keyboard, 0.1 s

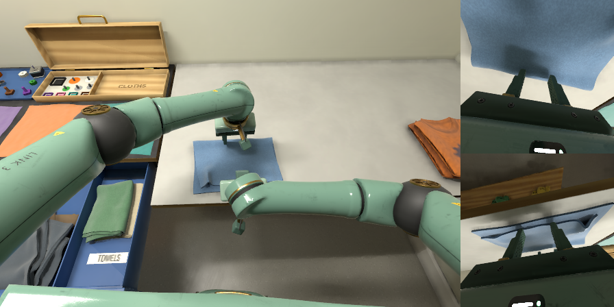R 29 566 293, -3 83 55, -100 1 -7, 52. L 12 550 447, -1 98 21, -100 1 -7, 46. Base. Head 3 54. Camera 1394, 0 81 58, 100 0 0

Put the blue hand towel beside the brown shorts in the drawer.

R> f2 L> f4
